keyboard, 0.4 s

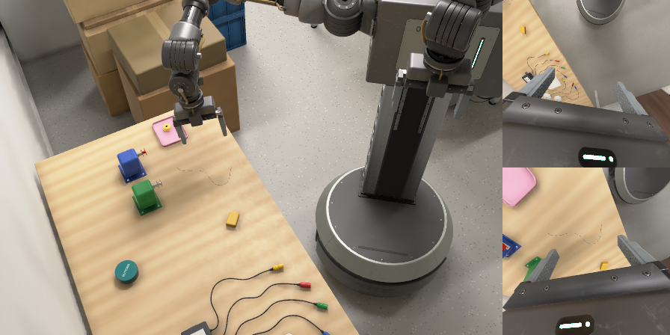R -180 1246 1033, 16 98 -12, 98 -14 11, 110. L 320 837 751, 0 100 0, 98 0 -20, 110. Camera 1383, -3 81 59, 100 3 0

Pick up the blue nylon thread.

R> d8 f35 s24 i2 q13 j4
